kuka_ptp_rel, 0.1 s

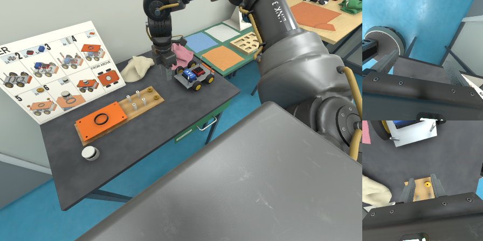R joints 112 32 -120 92 -72 18 57, 567 -289 898, 0 -1 -100, -100 -2 0, 38. L joints 135 52 -132 116 -74 21 -118, 450 400 961, 0 0 -100, 100 9 0, 110. Torso joints 643. Base. Head -36 58. Camera 107 -41 1325, 43 -31 -84, -58 -81 0

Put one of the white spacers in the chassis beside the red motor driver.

R: PTP_REL {A1 -0.94, A2 -1.85, A3 1.02, A4 0.12, A5 0.08, A6 -0.51, A7 2.18}
L: PTP_REL {A1 -0.06, A2 -0.08, A3 0.01, A4 -0.07, A5 0.03, A6 0.01, A7 0.01}
